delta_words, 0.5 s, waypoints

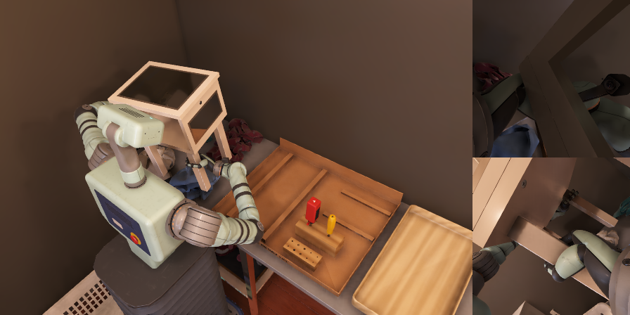R -299 1040 1077, -89 -23 -40, -41 -1 91, 0, tips 10 30 98, 16 44 99, 4 38 100. L -373 993 1350, 59 4 -81, -79 -19 -59, 0, tips 5 -35 98, 17 -41 99, 4 -43 102. Base. Camera 1373, -6 69 72, 100 9 0

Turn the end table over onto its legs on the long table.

R left 17 down 12 away 21 tipaway 1 ccw 2 tipright 1t509536478i500484493m500493496 L left 23 down 11 away 18 tipaway 1 ccw 1 tipleft 2t514467478i499517491m501514493 B500500500
